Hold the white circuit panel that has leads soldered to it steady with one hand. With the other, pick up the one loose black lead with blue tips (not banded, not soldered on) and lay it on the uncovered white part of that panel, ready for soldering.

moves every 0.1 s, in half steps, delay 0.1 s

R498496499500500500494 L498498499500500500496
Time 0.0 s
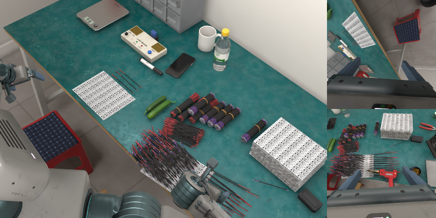C552 R538788407537576553581500442110e575746307 L380794513525583550407534489110e363782401

R506498502500504500500 L504502498498500499500
R517502508500510500480 L512506497496500495487
R537506517501520498500 L528516496491500488500
R557512527501528498463 L544526495486498482482
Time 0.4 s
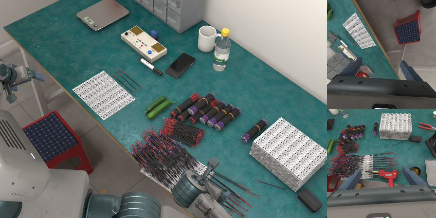C552 R540789408539576552580501439108e574747308 L382795513526583549407536489097e364782401

R575516536501536498500 L562538491478498476500
R586518542500544497481 L577544487473496473487
R592520544501548496500 L588546483470498470500
R594518545501548496483 L593546479468496469488
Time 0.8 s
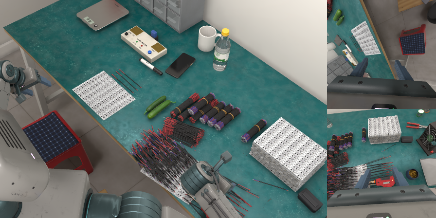C552 R551791413548576544567500426057e571754312 L390801512535584541412545483071e367781403

R592518544502548497500 L592542476467496468500
R592518544502548497486 L595538473467496468487
R592520544502548497500 L595534469465498469500
R592520544501548496500 L596530464464498471487
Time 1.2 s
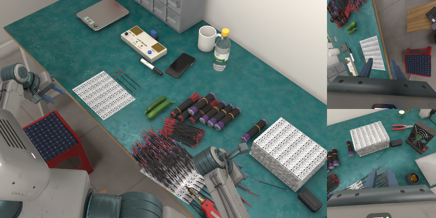C552 R569796422561575527541500409026e564766321 L409810508552582524423557470046e373779405

R591520545501548496500 L596526464463498473500
R589518544501548496500 L596522462463496473487
R588520543501550496500 L595520459460496473500
R589520541501548496500 L593516455462498474489
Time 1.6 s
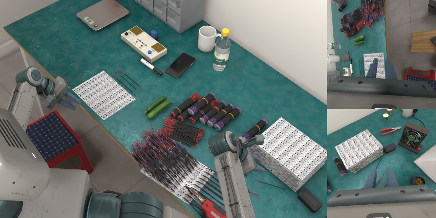C552 R583799429567574511517499401026e558774335 L423814503563577510432561458020e379776408

R586522539501546496500 L593510452461498476500
R581522535502542497500 L591508451461498476492
R570520527502534497500 L592506446459498477500
R554520518 L589502444458498479500
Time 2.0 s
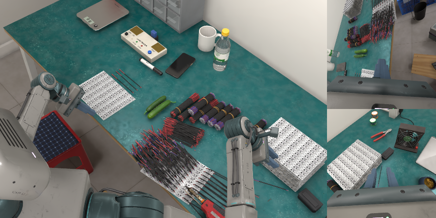C552 R599804437568573491487500401026e553777351 L442817495575566492443558441000e385773409

R537514507 L587498443457498481500
L584494440459500482500
L583492439459500482500
L581488438458500483500
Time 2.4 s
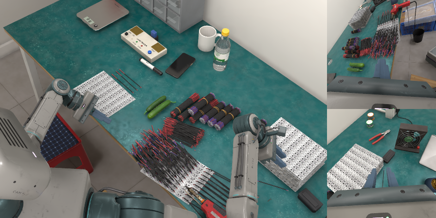C552 R605807439568572487481500402026e552776357 L457818486582553478450548428000e391770411

L580486440456500485500
L578484438456502485500
L575482436455502487500
L574480433457502488500
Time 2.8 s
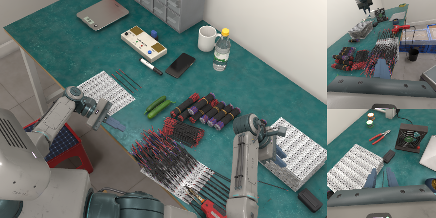C552 R605807439568572487481500402026e552776357 L471816476586538466453532418000e397767412

L570478432456502489500
L566476432457502491500
L557476437459504492500
L548478446465504494500
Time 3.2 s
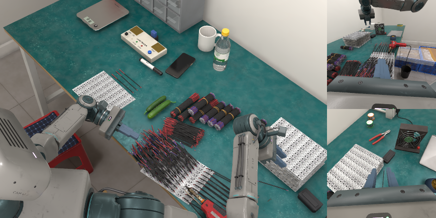C552 R605807439568572487481500402026e552776357 L483813465587523457454513412000e403764412

L534482461474502495500
L521486471482502497500
L512488481
L502492487496500499500
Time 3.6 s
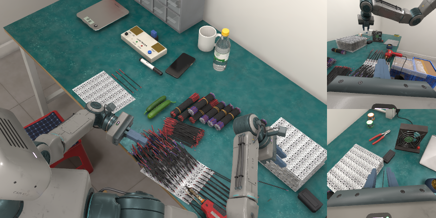C552 R605807439568572487481500402026e552776357 L490811459587514453452501412000e407762412

hold
L496496495
hold
hold
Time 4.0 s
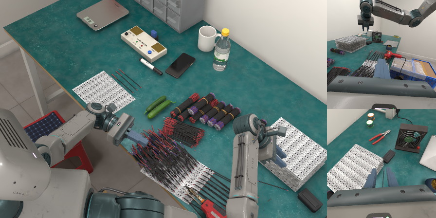C552 R605807439568572487481500402026e552776357 L490811459587513453453500412000e407763411

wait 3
R497494498
R497492498
hold
hold
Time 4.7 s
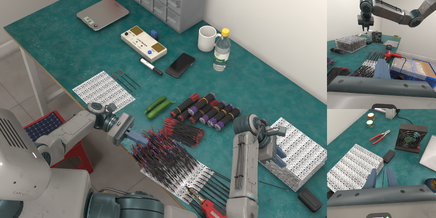C552 R605807439568572487481500402026e552776357 L490811459587513453453500412000e407762411

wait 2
R497502498 L496500495e500500507
R497514498e496520505 L496514495e500510507
R497532498e496536505 L496530495e500524510
R498548499e495548506 L497548498e499518524
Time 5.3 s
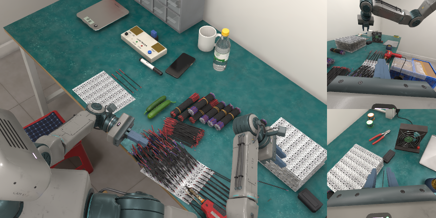C552 R605807439568572487481500402026e552777357 L490812459587513453453500412000e407763411

R498560499e494556505 L498558499e500508537
R498560499e494558505 L497558498e499518532
R498554499e496556505 L496554495e501534516
R498548496e498554506 L496548495e500550503
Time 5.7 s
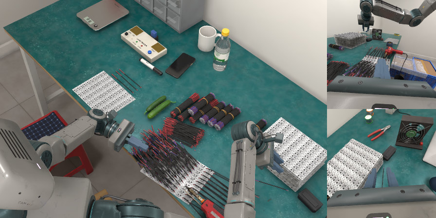C552 R605817439568572487481500402026e551785357 L490821459587513453453500412000e407766415

R498548496e498554506 L496546495e502552501
R498548496e498554506 L496546495e500554500
R498550499e497554508 L496548495e500550503
R498548499e498554506 L498548496e500552500
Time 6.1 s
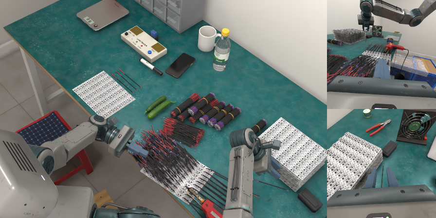C552 R605826439568572487481500402026e551794357 L490830459587513453453500412000e407775416

R498544499e500552507 L498542496e502574484
R497530498e501546506 L498530496e503586470
R497514498 L496514495e502562474
hold
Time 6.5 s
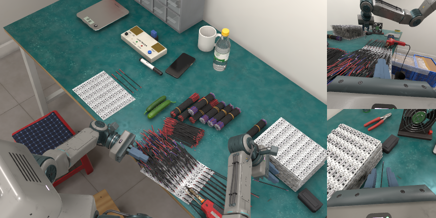C552 R605834439568572487481500402026e552803357 L490838459587513453453500412000e407787413

hold
hold
hold
hold
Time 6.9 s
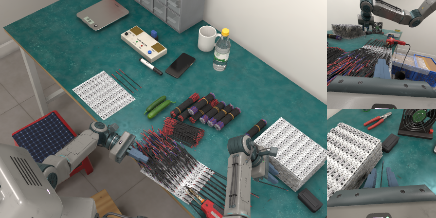C552 R605835439568572487481500402026e552804357 L490839459587513453453500412000e407791411

L496498495
L496506495502500504500
L496514495504502508500
L496518495506502509500
R498500499500500500496 L498516496507502508500
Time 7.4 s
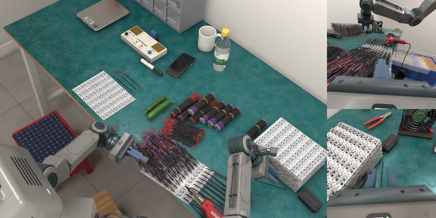C552 R605835439568572487481500402026e552804357 L490840459587514453453500412000e407791411

R500518500 L496514495505500506500
R503536500500500500492 L496510495504500505500
R502554501 L496508495504500505500
R502560501 L498506496
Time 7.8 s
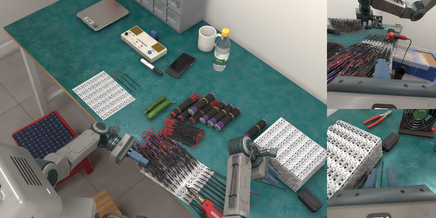C552 R605838439568572487481500402018e551805357 L490844458586520453452500412000e407789413

R500554500 L498504496502500504500
R500540500
R498522499
hold
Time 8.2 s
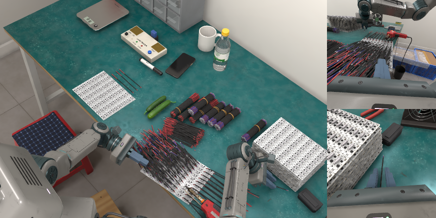C552 R606847440568572487481500402018e548808358 L490845459585522453452500412000e407787414

L496498495
R498504499500500500482
hold
hold
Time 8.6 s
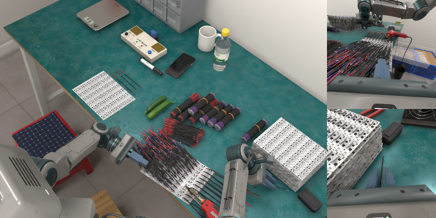C552 R606848440569572487481500402018e547808359 L490845458585522453452500412000e407788414

hold
hold
hold
hold
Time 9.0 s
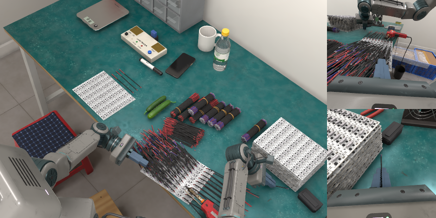C552 R605848440569571487481500402003e547808359 L490845458585522453452500412000e407788413

hold
R492488494 L497502498502500501500
R479472492499500502500 L497504498502500504500
R453454493499498502500 L497506498
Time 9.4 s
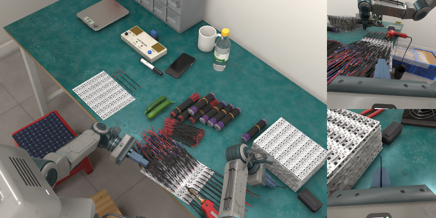C552 R605848439569572487481500402003e547808358 L490845458585523453452500412000e407788413

R430444498500494500500
R418452506500480500500
R418464516500468500500
R420478520500458500500
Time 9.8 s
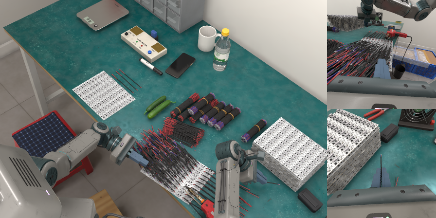C552 R594839439569572492488500401002e546810355 L490845458585523453452500413000e407787414

R422482524500456500500
R422486524500454500500
R420488528500454500500
R418490526500452500500
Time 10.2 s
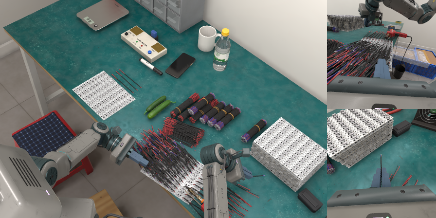C552 R581837443569572509514500401002e542814350 L490845458585523453452500413000e407787414

R418490526500452500500
R418490526499454502500
R418492526499454502500
R417496525502454501500
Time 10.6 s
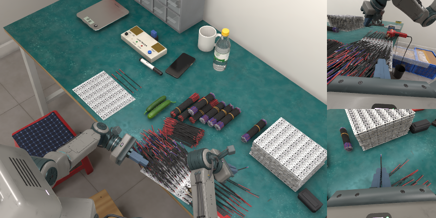C552 R567835448564572528540500408002e536818345 L490845458585523453452500413000e407787414

R415498524502452501500
R416502522502452501500
R416504522500454500500
R420506520500456500500
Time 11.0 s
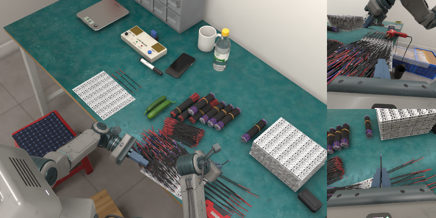C552 R555835451555572542561500421002e530821341 L490845458585523453452500413000e407787414

R425510517500460500500
R435510514500472500500
R448510509
R466506505
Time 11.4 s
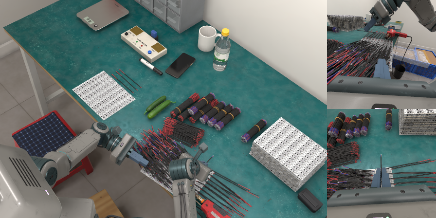C552 R541837454543572554578500438002e524824338 L490845458585523453452500412000e407787414

R483502502
hold
hold
hold
hold
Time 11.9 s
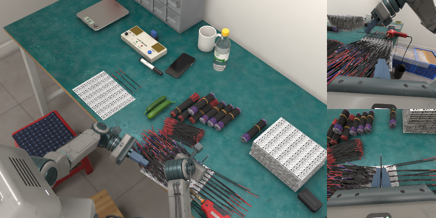C552 R538838455543572555579500438002e519826339 L490845458585523453452500412000e407787414

hold
R499500502
hold
hold
R500500500
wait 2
R498510499500498500500
R500520497
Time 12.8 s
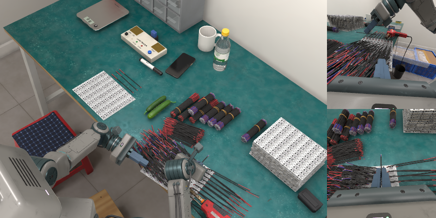C552 R538838455543572555579500438002e519826339 L490845458585523453452500413000e407787414

R498532496
R495534494
R490528487
R484518481
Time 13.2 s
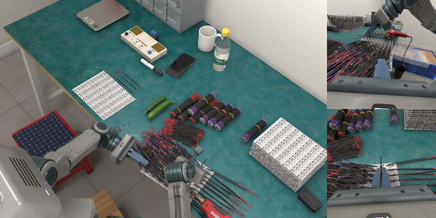C552 R538843454542572555579500439002e518826337 L490845458585523453452500413000e407787414

R477508473
R474504468
R474502468
R479502472
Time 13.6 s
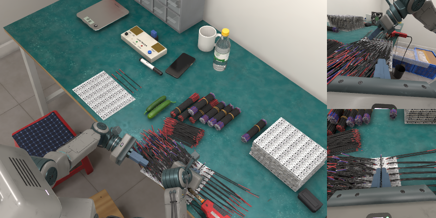C552 R535846451542572555579500439002e515827333 L490845458585523453452500413000e407787414

R484504481
R488504489500500500510
R494504495500500500508
R497502498
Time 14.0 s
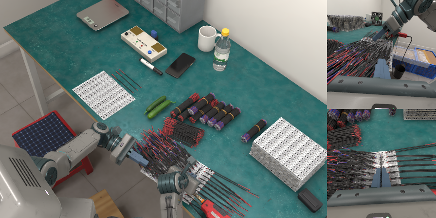C552 R532846447542572555579500439002e512828329 L490845458585523453452500412000e407787414

hold
hold
hold
hold
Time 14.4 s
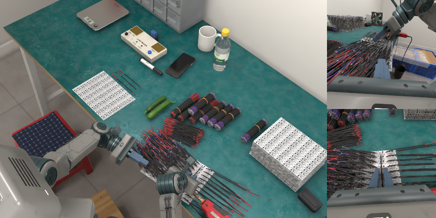C552 R532846447542572555579500439011e511828328 L490845458585523453452501412000e408787414

hold
R501482498
R500456497500500500507
R494420491
R483398480500500500540 L495504496
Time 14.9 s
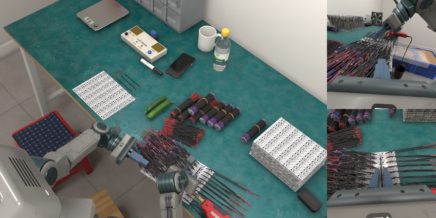C552 R532842446542572555579500439010e512827329 L490845458585523453452500412000e407787414

R469394462500500500540 L498496496498500499500
R460402450500500500540 L498486496495500494500
R458424449500500500528 L494472498494500488500
R465444457 L489458502494500485520
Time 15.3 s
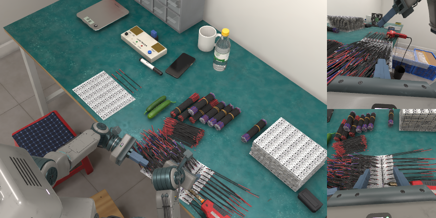C552 R527826440542572555580501439070e513827330 L490845458586521453452500412000e407787414

R477468471 L472452507492500487500
R489482484 L458448516494500491540
L445448524498500496540
L440450527502500501540
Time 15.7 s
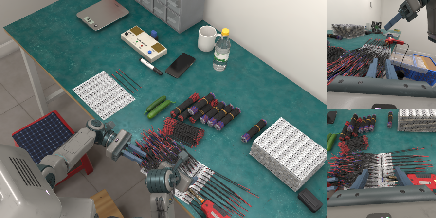C552 R524821436542572555579501439070e508828329 L485837461587513452452500412032e406792411

L438456526504500505525
L443462523504500508510
L455470517505500506500
L469480512504500505500
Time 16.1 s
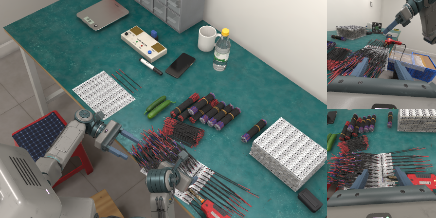C552 R524821436542572555579501439070e508828329 L476830465586517453452500412070e401798408

hold
hold
hold
hold
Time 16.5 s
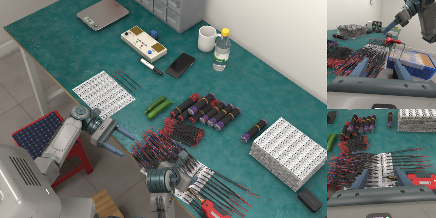C552 R524821436542572555579501439070e508828329 L473829467586519453452500412070e400799408

hold
hold
L497496498
R497496498 L497494498
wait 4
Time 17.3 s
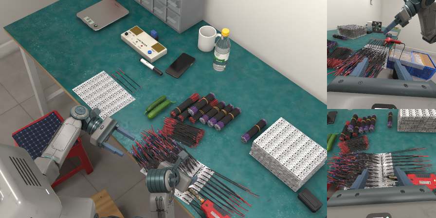C552 R523820436542572555579501439070e508828329 L473828467586519453452500412070e400799407

hold
hold
hold
hold
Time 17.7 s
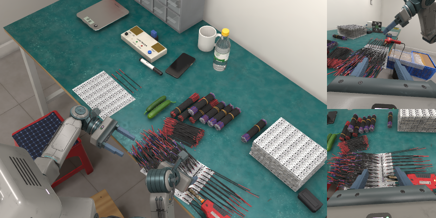C552 R523820436542572555579501439070e508828329 L473828467586519453452500412070e400799407

hold
hold
hold
hold
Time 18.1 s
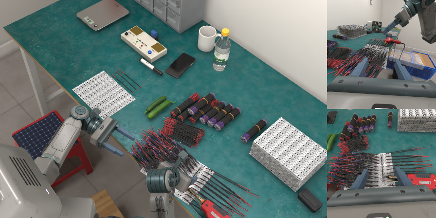C552 R523820436542572555579501439070e508828329 L473828467586519453452500412070e400799407

done
